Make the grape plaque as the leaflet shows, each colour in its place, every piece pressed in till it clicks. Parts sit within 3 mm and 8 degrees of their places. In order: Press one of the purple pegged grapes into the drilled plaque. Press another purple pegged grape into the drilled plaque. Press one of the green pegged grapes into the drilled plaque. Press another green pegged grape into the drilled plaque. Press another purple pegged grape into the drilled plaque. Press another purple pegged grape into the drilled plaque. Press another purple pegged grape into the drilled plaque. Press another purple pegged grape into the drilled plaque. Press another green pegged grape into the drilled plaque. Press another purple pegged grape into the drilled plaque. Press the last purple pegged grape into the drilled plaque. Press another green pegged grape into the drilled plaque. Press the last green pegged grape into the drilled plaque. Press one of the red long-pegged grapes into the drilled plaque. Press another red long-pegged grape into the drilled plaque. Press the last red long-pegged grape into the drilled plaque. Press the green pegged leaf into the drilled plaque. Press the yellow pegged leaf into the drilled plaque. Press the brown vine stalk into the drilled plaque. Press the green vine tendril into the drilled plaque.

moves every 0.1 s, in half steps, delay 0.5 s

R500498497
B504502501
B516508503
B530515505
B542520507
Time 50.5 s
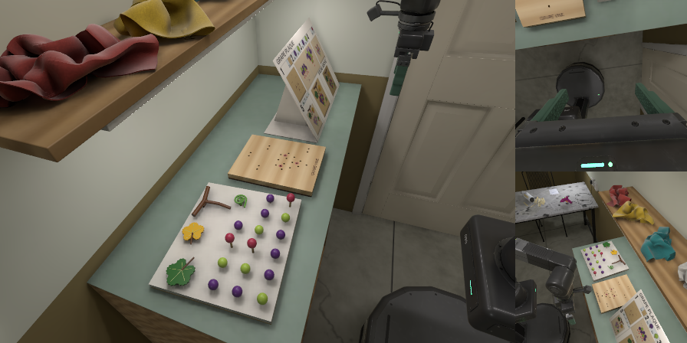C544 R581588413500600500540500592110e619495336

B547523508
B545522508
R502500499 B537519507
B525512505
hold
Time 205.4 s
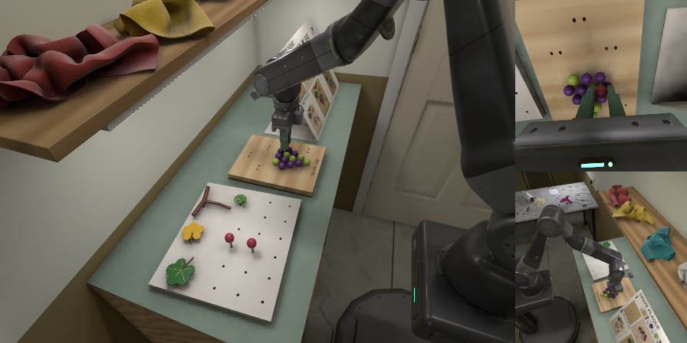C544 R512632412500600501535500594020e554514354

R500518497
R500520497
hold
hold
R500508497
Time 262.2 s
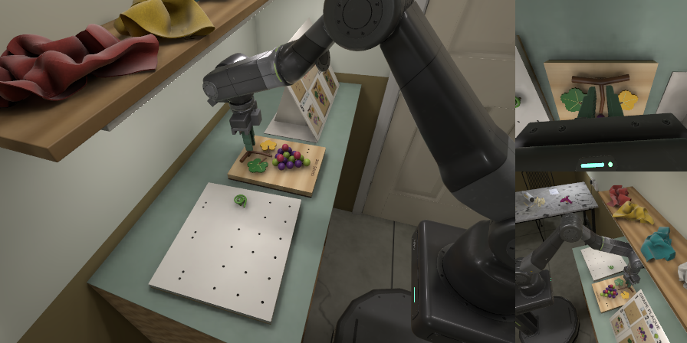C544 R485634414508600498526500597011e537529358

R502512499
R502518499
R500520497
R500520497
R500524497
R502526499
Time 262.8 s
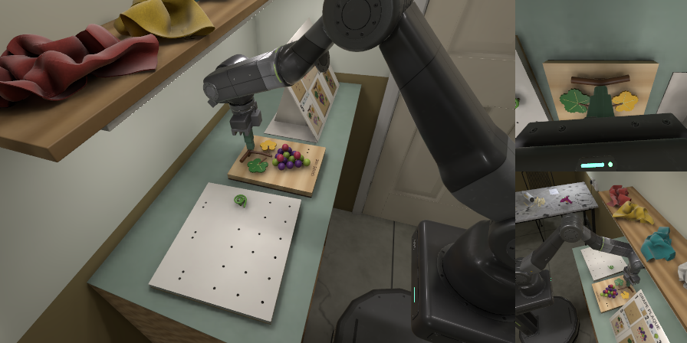C544 R486636414508600498526500597000e536529358

R500524497
hold
hold
R500512497
R501496494499500498540
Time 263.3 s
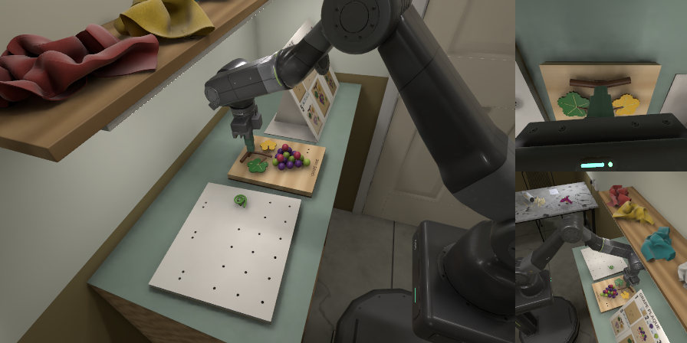C544 R486638414508600498526500597000e535531359

R499466483499504498540
R498440466500508500540
R493448434503516503540
R489476403502522506540
R485494389502526506522
R487496388502528506500
R485498389502528506500
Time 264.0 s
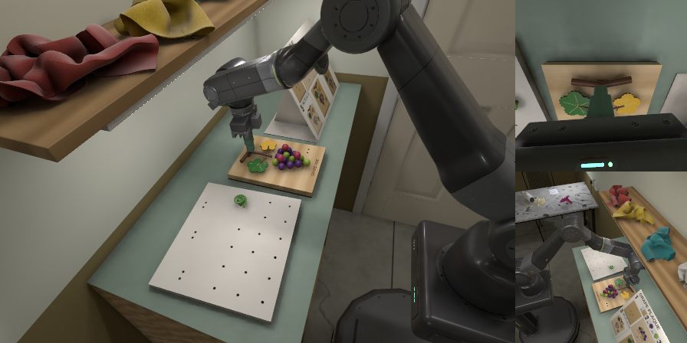C544 R485636413509600497527500596000e536529358

R488500392502526506500
R489510406501524504500
R492520427501520504500
R495528458
R498526481500504500500
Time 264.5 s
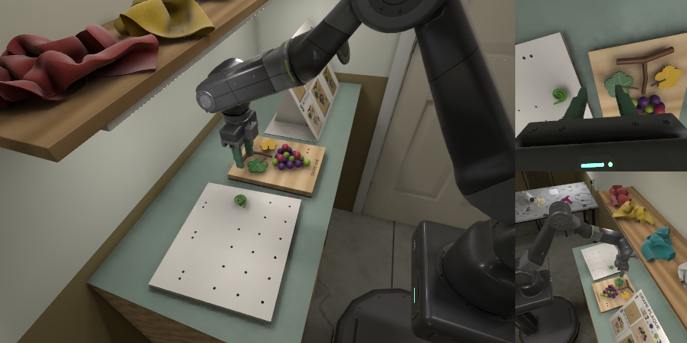C544 R482629389504600498546500589045e541518343

R502518496
hold
hold
hold
hold
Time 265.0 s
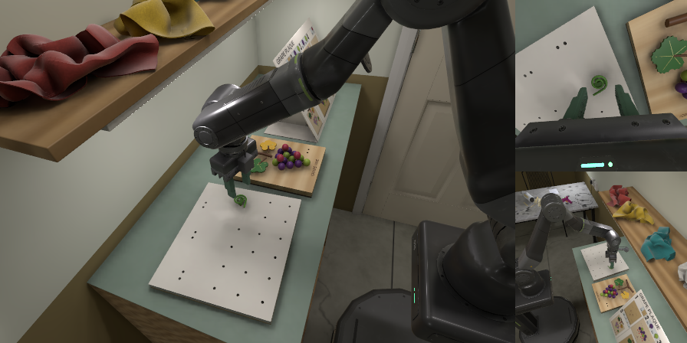C544 R479632368500600500562500579045e541515332

hold
hold
R501498502
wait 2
R502500499
hold
R502506499500498500500
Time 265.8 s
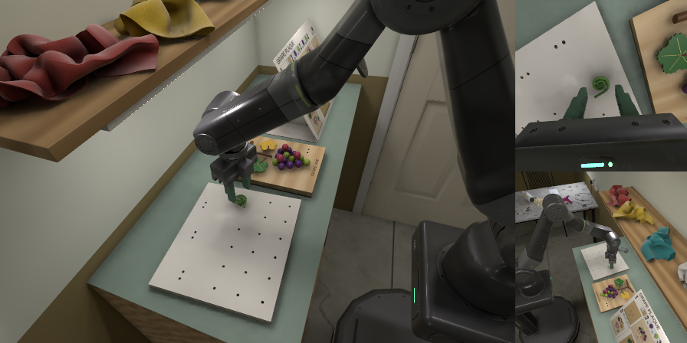C544 R479635368500600500562500578045e540516332

R502512499500496500500
R502520499
R502524499500498500500
R503522500
R501516502
R502508499
R502502499
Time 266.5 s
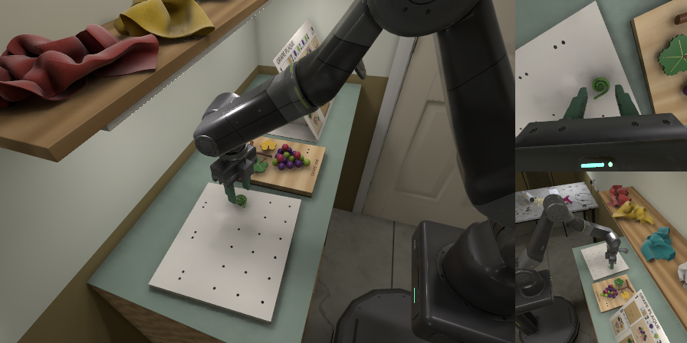C544 R479636368500600500561500579045e539516332

hold
R503498500501498502460
R502498499501498502460
R502498499500500500460
hold
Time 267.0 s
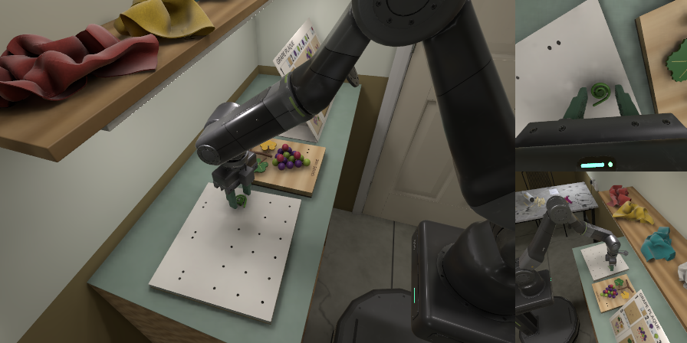C544 R479641368500600500561500580045e536519333

R503500500500500500468
hold
R502498499
R502492499
R502486499
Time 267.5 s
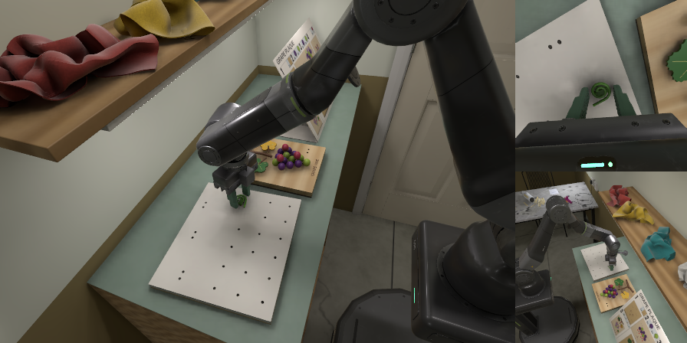C544 R479641368500600500560500580032e536518333

R502478499
R500472500
R501474502
R503480500
hold
hold
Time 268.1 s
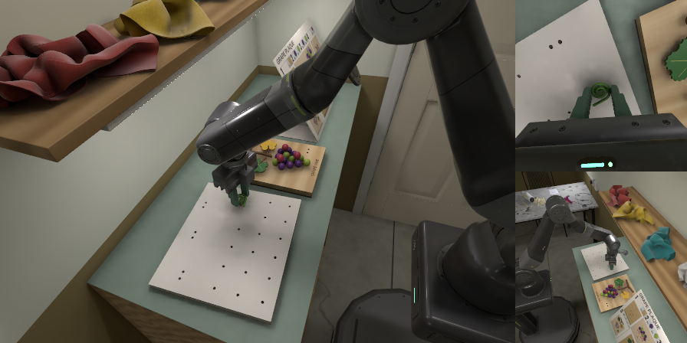C544 R479640368500600500560500580032e537518333

hold
R500484500
R503468500
R514448512
R530440525500502500500
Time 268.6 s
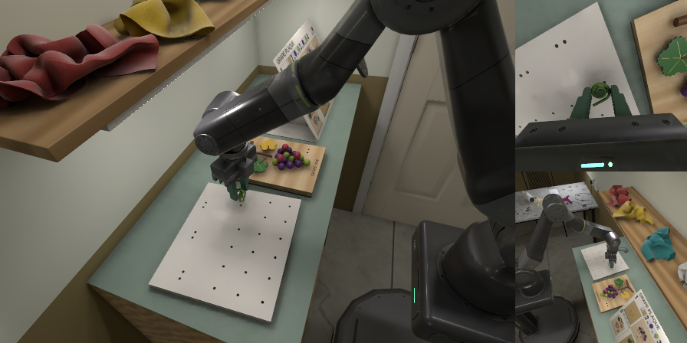C544 R479635368500600500560500580032e540516332

R552458548
R572484568500502500500
R581498579500504500500
R584498579
R583500577
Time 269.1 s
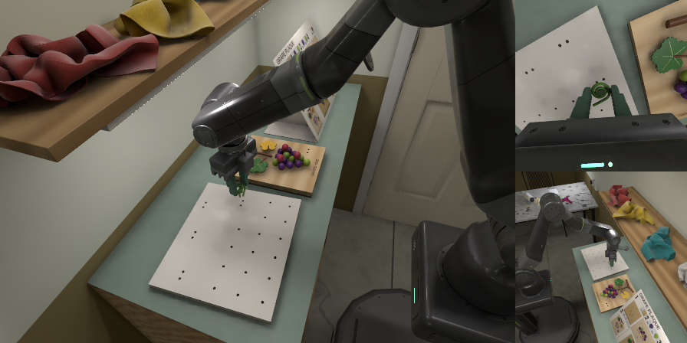C544 R480629369500600500560500580032e543513332

R583500577500502500500
R583498577502504499500
R583498577502504499500
R581498576
R576504572500502500500
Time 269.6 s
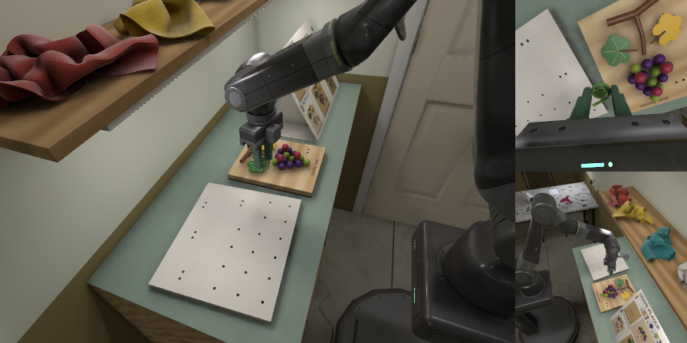C544 R498624386499600500562501578032e554508339

R562518558
R544534539502502499500
R523536520
R509530505
R502516499
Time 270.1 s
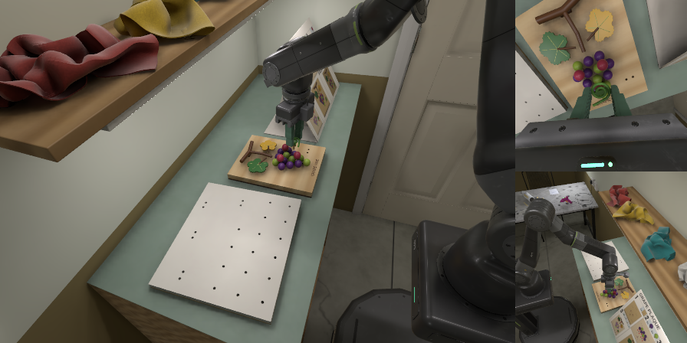C544 R519624407499600500564501577032e562507349

hold
hold
hold
hold
hold
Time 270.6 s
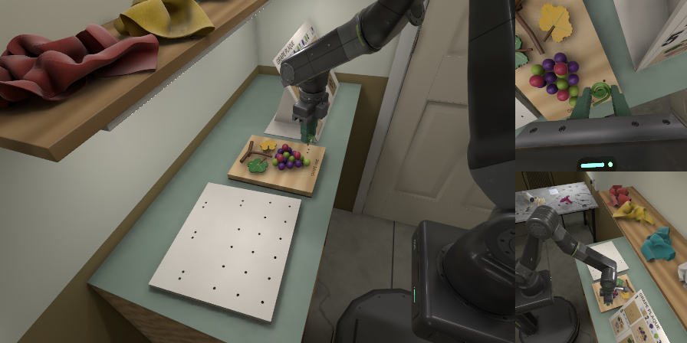C544 R529631417500600500565500576032e563510357

R502498496
R501498494
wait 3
R502508499
R502516499
R503522497
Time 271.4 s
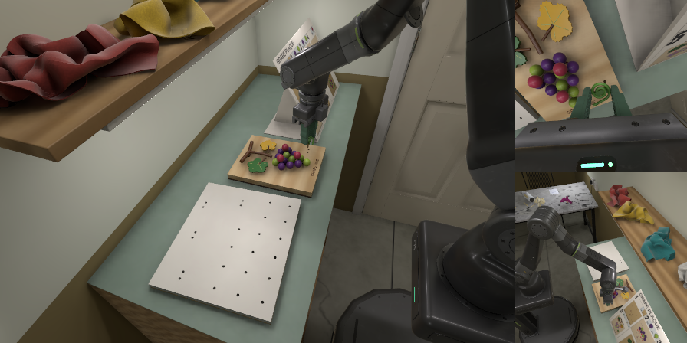C544 R529632416500600500565500576032e563511357

R503520497
R502518499
R502514499
hold
R500500497
hold
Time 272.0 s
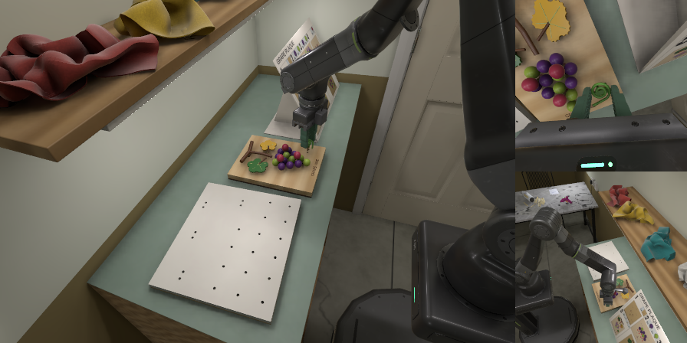C544 R529636416500600500565500576032e561512358

hold
R502508499
R502518499
R502522499
R500518497
R502518496
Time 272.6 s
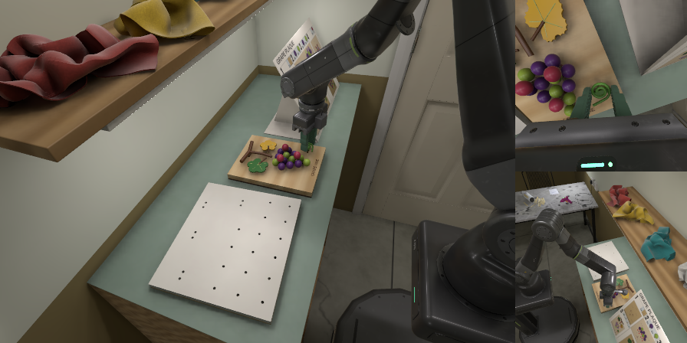C544 R529638416500600500565500576032e560513359

hold
R500516497
hold
R500514497
R500504497
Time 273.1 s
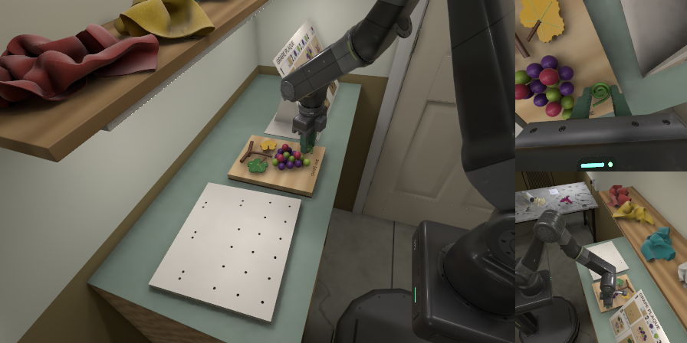C544 R529641416499600500565500576032e559514361

R500496497
R500494497
hold
hold
R500492497500500500510
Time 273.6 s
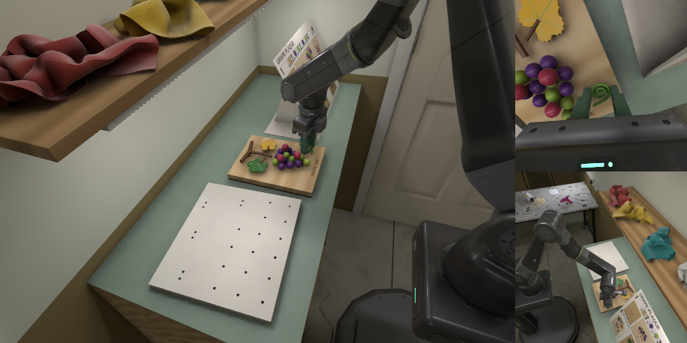C544 R529641416500600500565500576031e559515361

R500492497500500500509
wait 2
R503498497
hold
R502494499
R500484497
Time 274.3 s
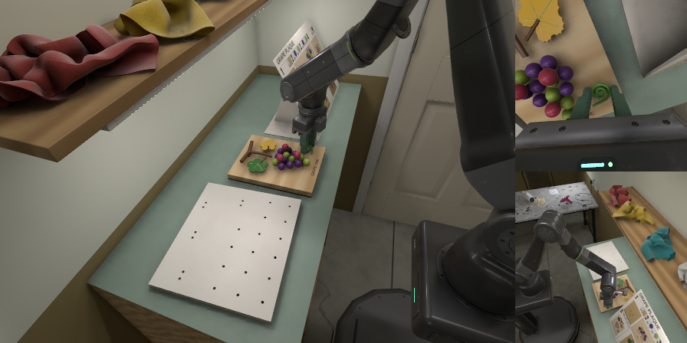C544 R529641416500600500564500576037e559514360

R502464496
R502442496
R501428492501494502540
R501426482504484505540
R499430470503476507540
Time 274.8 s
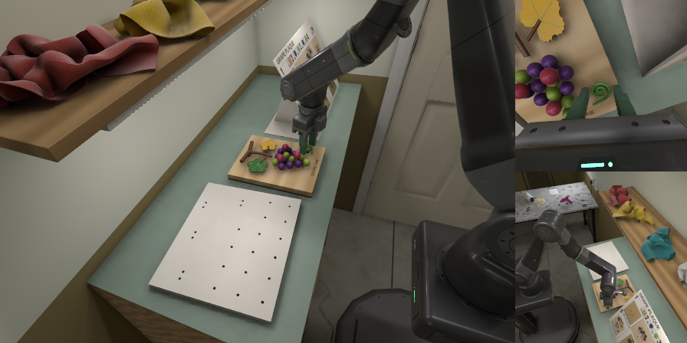C544 R529640416500600500565500576040e560514360

R500436464503470507540
R500442464505470506526
R501450466505472506500
R502460473502478506500
R501474482501484504500
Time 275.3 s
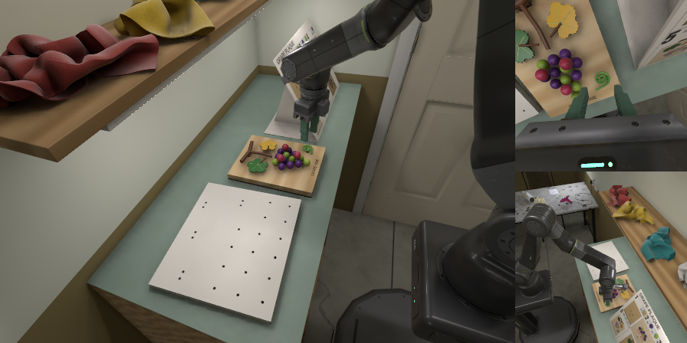C544 R529624414498600502558500581063e568505350

R500484490
hold
hold
hold
hold
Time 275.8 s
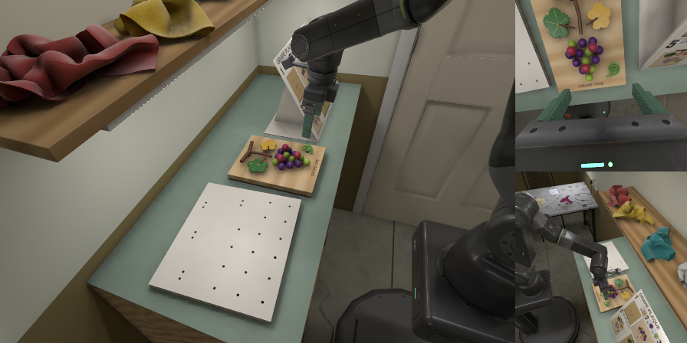C544 R529611406491600504539500592100e576500341

hold
hold
hold
hold
hold
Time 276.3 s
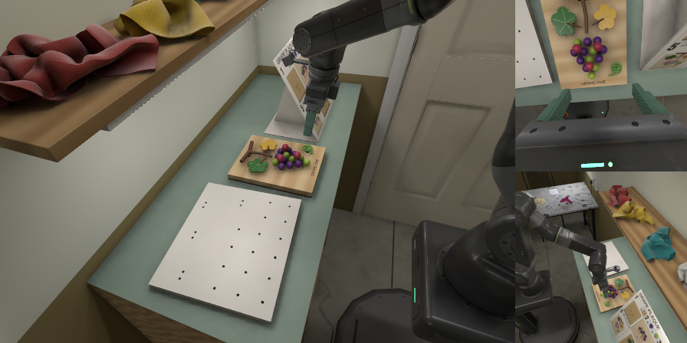C544 R529610405490599503536500593100e577499339

hold
hold
hold
hold
hold
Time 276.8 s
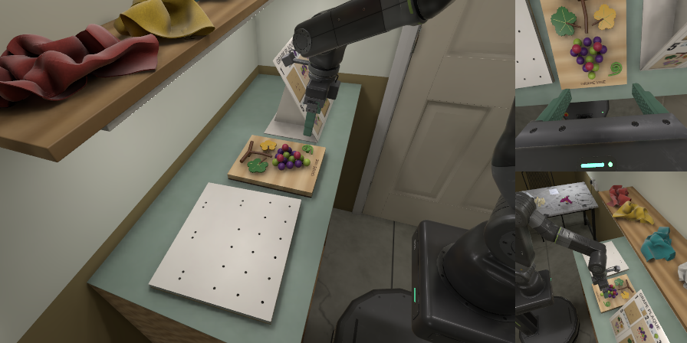C544 R529610405490599503536500593100e577499339

done
